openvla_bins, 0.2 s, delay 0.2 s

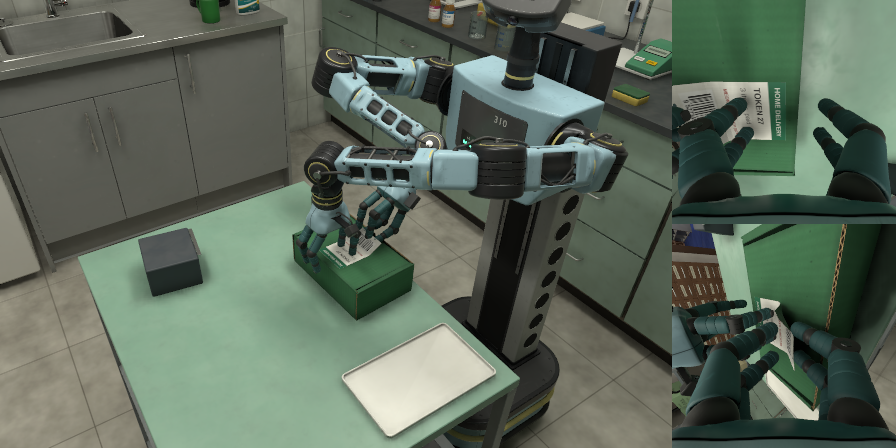R 70 15 1218, -61 79 6, 55 37 75, 12, tips 19 -14 130, 19 15 131, -19 18 132, -19 -14 131. L -14 63 1181, 2 79 61, -81 37 -45, 73, tips 19 43 131, 19 -46 131, -19 -44 131, -19 43 131. Base. Camera 850, 0 -80 -60

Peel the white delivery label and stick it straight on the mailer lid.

132 125 130 128 128 128 28 128 128 128 128 128 128 128 127 128 128 128 128 128 128 128 128 128 128 129 128 128 128 128 129 128 128 128 128 128 128 128 128 128 128
